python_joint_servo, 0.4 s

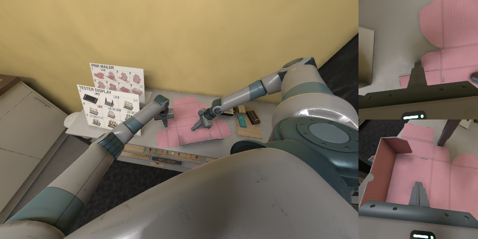R joints 69 63 -123 108 74 -20 -28, 438 -302 889, 13 45 -88, 96 -26 1, 0. L joints 48 -7 -74 62 44 -86 49, 557 -135 882, 0 0 -100, -26 -97 0, 0. Torso joints 941. Base. Head -26 57. Camera 115 -32 1655, 48 -23 -84, -44 -90 0
right.servo_j([1.202, 1.097, -2.147, 1.883, 1.293, -0.345, -0.489])
right.gripper.move(0.000)
left.servo_j([0.845, -0.118, -1.297, 1.087, 0.774, -1.508, 0.864])
left.gripper.move(0.000)
torso.move(0.941)
base.move(0.000, 0.000, 0.000)
head.move(-0.451, 1.001)

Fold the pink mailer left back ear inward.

right.servo_j([1.187, 1.082, -2.152, 1.860, 1.297, -0.336, -0.493])
right.gripper.move(0.005)
left.servo_j([0.848, -0.136, -1.296, 1.071, 0.773, -1.508, 0.865])
torso.move(0.939)
